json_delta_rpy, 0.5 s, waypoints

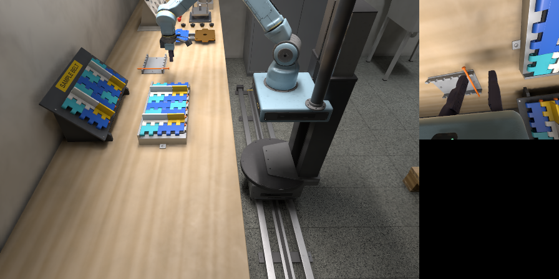R 594 -34 121, 0 1 -100, -1 100 1, 39. Base. Camera 407 1194 738, 1 -73 -68, -100 0 -1

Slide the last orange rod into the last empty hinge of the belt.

{"arm": {"position": {"x": 43.8, "y": -81.5, "z": -46.0}, "rotation": {"roll": -0.1, "pitch": -0.1, "yaw": -0.1}}}
